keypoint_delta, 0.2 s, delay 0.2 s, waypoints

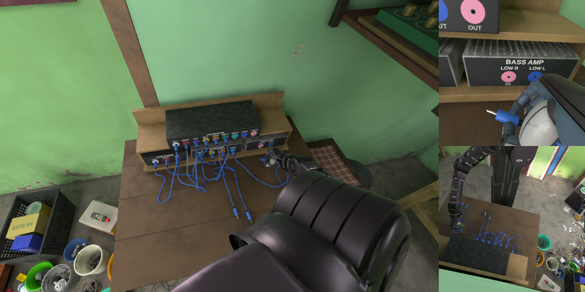R 188 708 438, -54 84 8, 26 8 96, 2, tips 14 28 90, 15 47 92, 6 38 53, -8 35 47, -18 35 43. Base. Head -41 54. Camera 744, 0 81 59, 100 0 0

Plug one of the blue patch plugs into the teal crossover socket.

R474473491489491505495497491t501508497i502492496m500499502r499500500l500500500 B500499500 E500500
